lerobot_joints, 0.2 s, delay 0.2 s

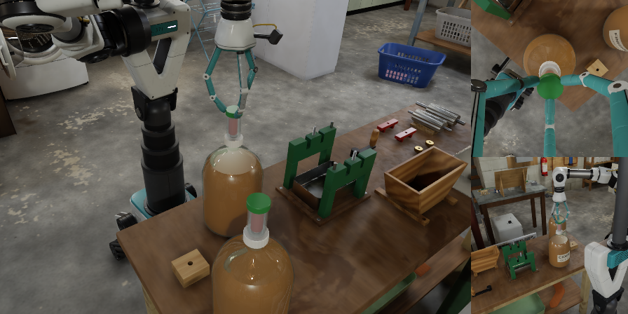R joints 130 34 -104 94 -62 94 -39, 498 -78 348, 0 0 -100, 12 -99 0, 33, tips 0 -23 198, 21 13 198, -18 11 198. Torso joints 272. Camera 1047 -574 750, -59 55 -59, 67 75 2
{"j1.pos": 130.1, "j2.pos": 34.0, "j3.pos": -104.2, "j4.pos": 93.9, "j5.pos": -62.3, "j6.pos": 94.1, "j7.pos": -39.5, "grip.pos": 19, "thumb_x.pos": 0.0, "thumb_y.pos": -22.6, "thumb_z.pos": 197.8, "index_x.pos": 20.6, "index_y.pos": 12.6, "index_z.pos": 198.5, "middle_x.pos": -18.2, "middle_y.pos": 11.2, "middle_z.pos": 198.3, "t1.pos": 271.8}

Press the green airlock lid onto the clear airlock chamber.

{"j1.pos": 130.0, "j2.pos": 34.2, "j3.pos": -104.1, "j4.pos": 94.2, "j5.pos": -62.4, "j6.pos": 93.9, "j7.pos": -39.3, "grip.pos": 22, "thumb_x.pos": 0.0, "thumb_y.pos": -25.8, "thumb_z.pos": 198.0, "index_x.pos": 23.7, "index_y.pos": 14.3, "index_z.pos": 198.4, "middle_x.pos": -20.6, "middle_y.pos": 13.0, "middle_z.pos": 198.2, "t1.pos": 272.0}
